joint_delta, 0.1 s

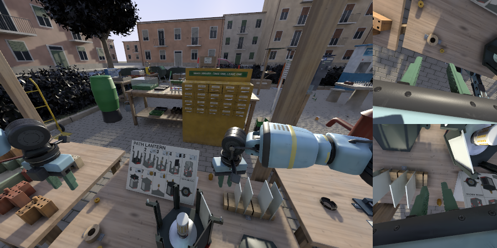R joints 113 31 -104 98 -85 79 -122, 486 -139 990, 1 0 -100, -12 99 0, 26. L joints 132 76 -114 109 96 -89 -150, 413 428 1050, 1 0 -100, -4 -100 0, 50. Torso joints 482. Base. Camera 150 3 1433, 88 3 -47, 4 -100 0

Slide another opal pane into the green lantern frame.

R491533481437498487479500 L502500501501500498501500 B500500500
